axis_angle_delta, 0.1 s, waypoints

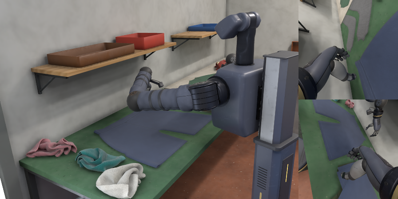R 404 -248 120, 0 -1 -100, 48 88 -1, 60, tips 15 11 125, 21 86 126, 4 86 125, -12 87 122, -28 89 109. L 710 60 104, 37 24 -90, -53 85 0, 64, tips 15 -7 125, 21 -87 125, 4 -86 125, -12 -86 121, -27 -85 110. Base. Camera -634 1005 647, 76 -56 -32, -61 -79 -5

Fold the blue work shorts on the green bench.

right position: -0.5 1.6 -0.9; rotation: 0.15 0.06 0.99 5.1; gripper: 5.0; thumb: 0.0 1.1 -0.1; index: 0.0 -0.5 0.0; middle: 0.0 -0.2 0.0; ring: 0.0 -0.4 0.0; little: 0.0 -0.4 0.0
left position: 1.0 0.2 -0.8; rotation: 0.10 -0.75 0.65 1.1; gripper: 4.7; thumb: 0.0 -0.4 0.0; index: 0.0 0.4 0.0; middle: 0.0 0.4 0.0; ring: 0.0 0.4 0.0; little: -0.1 -0.1 -0.2
base: 0.0 0.0 0.0
